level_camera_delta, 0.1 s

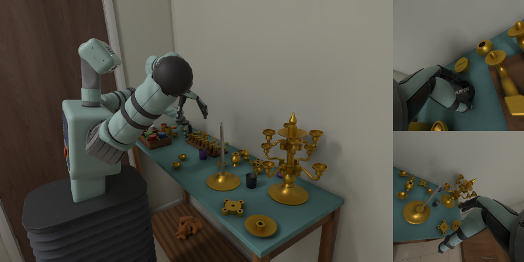R -34 245 858, 1 100 0, 100 -1 -7, 81, tips 13 -10 103, 18 89 104, 3 90 105. L -93 567 1530, 0 100 0, -47 0 -88, 47, tips 13 -7 105, 18 -66 106, 3 -67 105. Base. Camera 580, -2 33 94, 100 6 0

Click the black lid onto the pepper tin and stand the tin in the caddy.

R500500500t500500500 L500500500500500500482t501482498i500509499m500507499 B500500500
